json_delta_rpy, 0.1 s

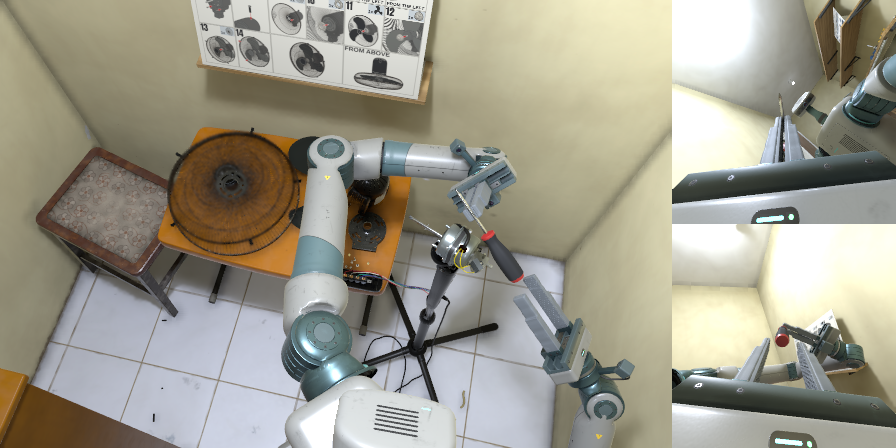R 455 128 1187, -14 86 50, 81 39 -44, 52. L 432 284 1274, -64 -46 62, -76 22 -62, 4. Base. Camera -13 -29 2259, 21 39 -90, 85 -52 -3

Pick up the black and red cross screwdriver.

{"right": {"position": {"x": -2.4, "y": 9.1, "z": 6.4}, "rotation": {"roll": 0.2, "pitch": -0.2, "yaw": 0.2}}, "left": {"grip": 0.00}}
